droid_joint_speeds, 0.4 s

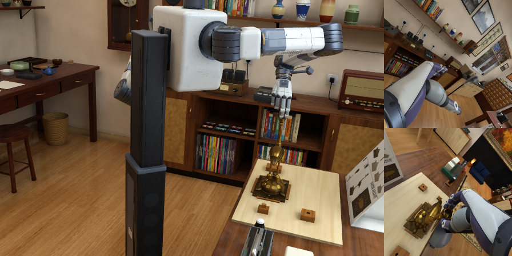R joints 95 16 -114 97 108 -101 -157, 427 -107 330, 0 0 -100, -58 -81 0, 26, tips 15 27 124, 24 67 125, 6 69 124, -10 40 66, -21 39 60. L joints -29 12 86 131 102 -67 43, 265 492 532, 79 -59 -14, -60 -80 -4, 96, tips 15 12 123, 21 -106 124, 4 -106 125, -13 -107 122, -28 -104 102. Torso joints 886. Base. Camera -566 -1277 782, 42 84 -34, 90 -43 6

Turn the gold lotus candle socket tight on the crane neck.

[-0.03, 0.07, 0.03, -0.02, 0.11, 0.03, 0.22, 0.92, 0.007, 0.056, -0.030, -0.005, -0.031, -0.010, 0.001, -0.031, -0.013, 0.000, 0.000, -0.009, 0.003, 0.003, -0.006, 0.00, 0.00, 0.00, 0.00, 0.00, 0.00, 0.00, 0.00, 0.000, 0.000, 0.000, 0.000, 0.000, 0.000, 0.000, 0.000, 0.000, 0.000, 0.000, 0.000, 0.000, 0.000, 0.000, 0.000, 0.000, 0.000, 0.000]
